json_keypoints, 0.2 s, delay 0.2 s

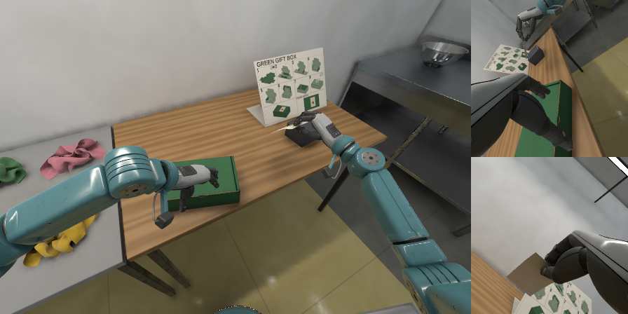R 608 -287 981, 78 37 -50, 45 22 86, 0, tips 15 42 123, 20 53 124, 5 53 125. L 425 46 923, 7 3 -100, -59 81 -2, 93, tips 15 7 125, 21 -101 126, 4 -101 125. Base. Head -8 47. Camera 148 -10 1359, 67 -10 -73, -15 -99 0
{"right": {"points": [514.2, -331.6, 1041.7, 603.5, -289.4, 972.8, 612.5, -285.0, 990.1], "thumb": [15.0, 41.8, 123.3], "index": [20.4, 52.9, 124.3], "middle": [4.7, 52.7, 124.8]}, "left": {"points": [417.1, 42.7, 1043.2, 392.2, 91.9, 922.5, 458.5, 0.2, 924.5], "thumb": [14.8, 7.0, 124.6], "index": [20.9, -101.5, 125.6], "middle": [4.3, -100.9, 125.2]}, "base": [0.0, 0.0, 0.000], "head": [-0.148, 0.821]}

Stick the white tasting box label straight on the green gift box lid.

{"right": {"points": [514.5, -333.2, 1041.1, 603.7, -290.9, 972.1, 612.8, -286.5, 989.4], "thumb": [16.5, 50.8, 119.8], "index": [20.1, 46.6, 121.7], "middle": [4.5, 48.5, 122.6]}, "left": {"points": [417.3, 41.0, 1043.1, 392.4, 90.4, 922.5, 458.7, -1.3, 924.4], "thumb": [14.9, 7.1, 124.7], "index": [20.9, -101.4, 126.0], "middle": [4.2, -100.3, 125.1]}, "base": [-16.6, 47.8, -0.002]}
